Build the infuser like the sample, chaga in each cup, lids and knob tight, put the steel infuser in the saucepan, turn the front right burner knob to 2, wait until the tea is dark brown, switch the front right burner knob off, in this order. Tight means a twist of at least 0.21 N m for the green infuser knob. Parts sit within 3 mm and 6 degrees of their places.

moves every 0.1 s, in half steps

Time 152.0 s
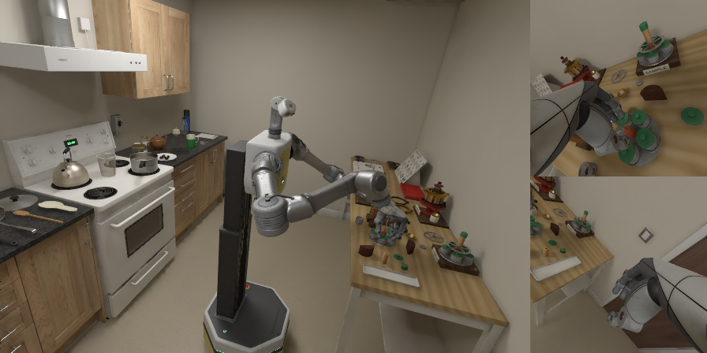C522 R623633464500600500600500502033t515526634i525575635m507575635r489543571e516607439 L695694601502600502404502472033t515474634i525425636m507425635r489457571e624657670

L528558422498562501500e511494474
L526562422496562501500e512492470
L526560422496562501500
L527562424496560501500
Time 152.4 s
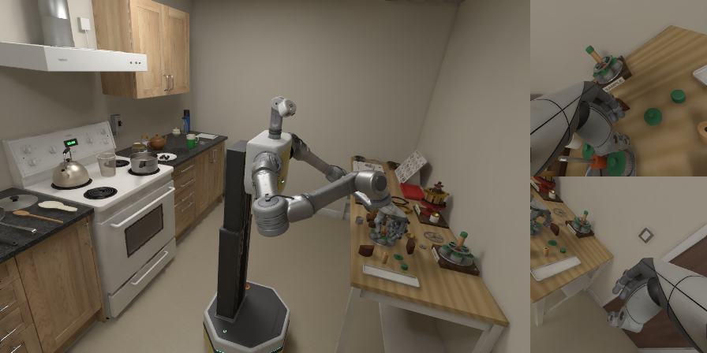C522 R623633464500600500600500502033t515526634i525575635m507575635r489543571e516607439 L701707584500600501402500518033t515474634i525425636m507425635r489457571e626655663

L526562428496558501500
L520558445498544499500
L513546463498528499500
L505526482498514499500
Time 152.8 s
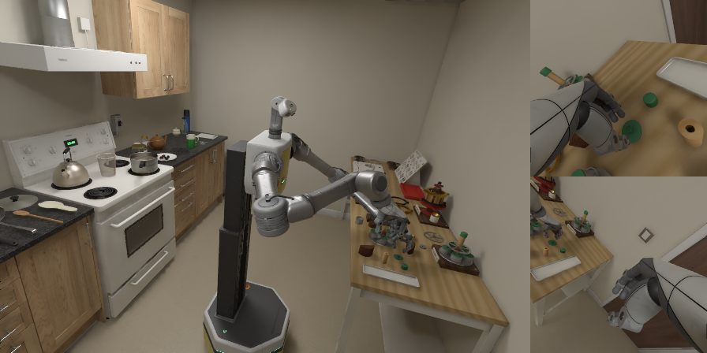C522 R623634464500600500600500502033t515526634i525575635m507575635r489543571e516607439 L706719571499600501413499549033t515474634i525425636m507425635r489457571e628654651

hold
L497500503498500499500
hold
L499502502t500499500i500503500m500502500
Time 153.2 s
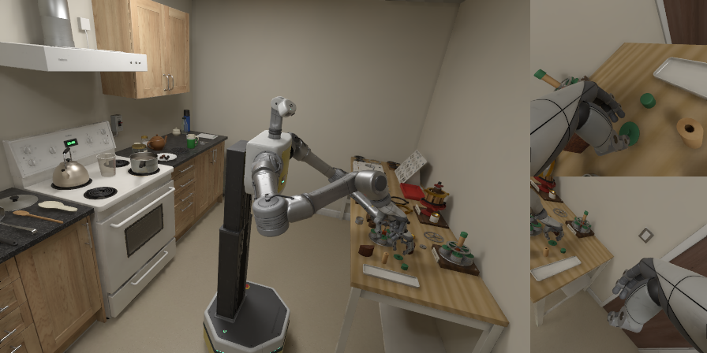C522 R623633464500600500600500502033t515526634i525575635m507575635r489543571e515607439 L706720570500600500414500551033t515474634i525425636m507425635r489457571e628655651

L503518503t501496500i500506500m500505500
L506534507i500506500
L504534507t501496500i500506500m500505500
L499524504t501497500i500506500m500505500
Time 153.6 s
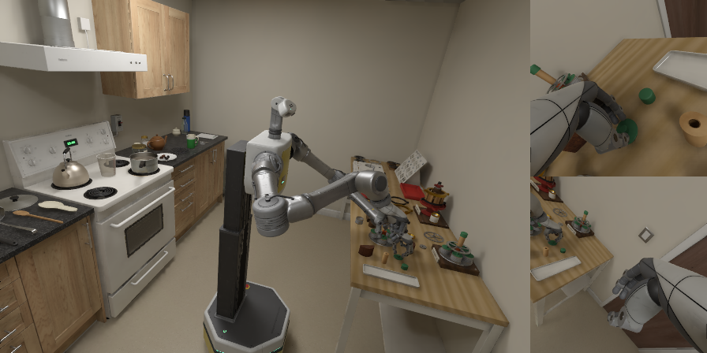C522 R623634464500600500600500502033t515526634i525575635m507575635r489543571e516607439 L707726571500600500414500551023t515470634i525432636m507430635r489457571e626657648

L497512503t500497500i500506499m500505500
Lt500497500i500506499m500505500
Lt501497500i500505500m500505500
Lt501496500i500504500m500505500
